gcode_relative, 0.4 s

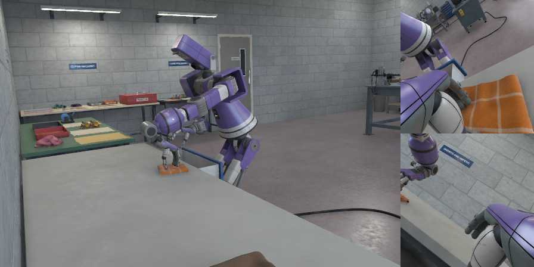R 319 -22 847, 69 15 -71, 69 15 71, 67, tips 15 6 124, 21 88 126, 4 88 125, -13 89 122. L 512 333 817, -1 0 -100, 98 22 -1, 45, tips 15 -17 124, 21 -76 126, 4 -77 125, -12 -78 122. Base. Camera 1126 1773 1257, -47 -86 -18, -87 48 -5

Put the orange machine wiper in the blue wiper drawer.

T1 G91 G1 X0.0 Y0.0 Z0.0 A0.0 B0.0 C0.0 S67.2
T2 G91 G1 X2.2 Y-16.5 Z-0.3 A0.0 B-0.1 C6.4 S43.8
T2 M100 (middle) -0.7 0.6 -0.9
